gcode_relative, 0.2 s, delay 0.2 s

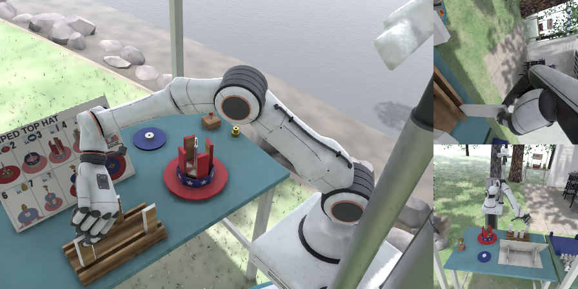R 476 505 977, 2 62 -79, -100 3 -1, 0, tips 21 56 176, 22 83 177, 9 63 90, -14 59 81, -31 59 73. Base. Camera -168 661 1857, 53 -51 -68, -66 -75 4

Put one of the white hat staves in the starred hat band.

G91 G1 X11.6 Y-39.1 Z16.0 A0.2 B0.0 C6.2 S0.0
